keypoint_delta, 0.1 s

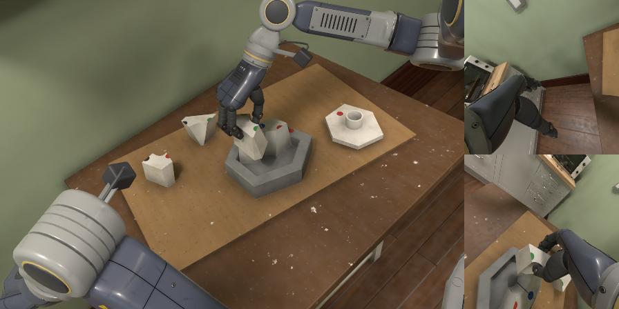R -55 592 636, 0 100 0, -83 0 -56, 29, tips 15 24 124, 23 67 125, 6 68 126, -10 42 56, -22 42 51. L -275 489 237, 0 100 0, 94 0 -33, 96, tips 15 12 123, 21 -106 124, 4 -106 125, -13 -107 122, -28 -104 102. Base. Camera 755, -10 72 69, 99 14 0

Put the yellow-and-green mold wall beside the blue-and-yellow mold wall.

R499501500490499493514500508t501514497i499493498m500493497r500500500l501499500 L500500500500500500500500500 B500500500
